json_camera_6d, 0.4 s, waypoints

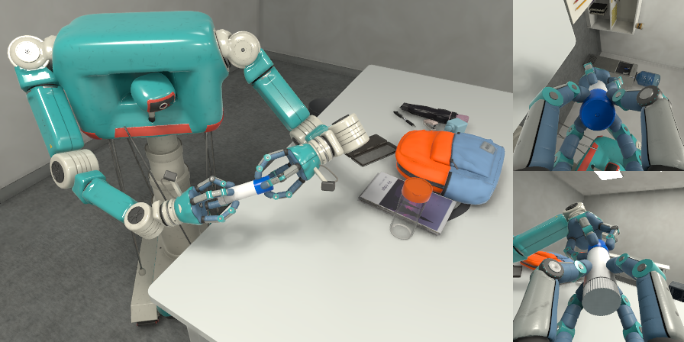R -53 51 742, 94 -29 -17, 23 92 -31, 25, tips 0 -18 122, 20 0 123, 0 20 122, -18 0 122. L 16 28 731, -86 51 -5, 10 7 -99, 27, tips 0 20 121, 21 0 121, 0 -20 122, -19 0 121. Camera 678, 0 -79 -62
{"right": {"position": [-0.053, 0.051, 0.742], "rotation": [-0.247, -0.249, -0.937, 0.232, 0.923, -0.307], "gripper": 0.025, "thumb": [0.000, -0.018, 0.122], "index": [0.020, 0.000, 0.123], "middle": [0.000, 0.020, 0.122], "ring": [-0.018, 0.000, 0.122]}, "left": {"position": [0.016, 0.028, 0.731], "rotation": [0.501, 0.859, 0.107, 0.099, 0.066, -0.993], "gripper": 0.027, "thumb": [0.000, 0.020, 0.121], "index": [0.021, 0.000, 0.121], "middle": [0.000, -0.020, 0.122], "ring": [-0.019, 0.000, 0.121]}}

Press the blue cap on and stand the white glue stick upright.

{"right": {"position": [-0.059, 0.054, 0.743], "rotation": [-0.247, -0.249, -0.937, 0.234, 0.923, -0.307], "gripper": 0.033, "thumb": [0.000, -0.023, 0.123], "index": [0.025, 0.000, 0.123], "middle": [0.000, 0.024, 0.123], "ring": [-0.022, 0.000, 0.122]}, "left": {"position": [0.015, 0.028, 0.731], "rotation": [0.503, 0.858, 0.108, 0.104, 0.064, -0.993], "gripper": 0.012, "thumb": [0.000, -0.007, 0.103], "index": [-0.019, -0.002, 0.090], "middle": [0.000, 0.019, 0.090], "ring": [0.019, -0.002, 0.089]}}
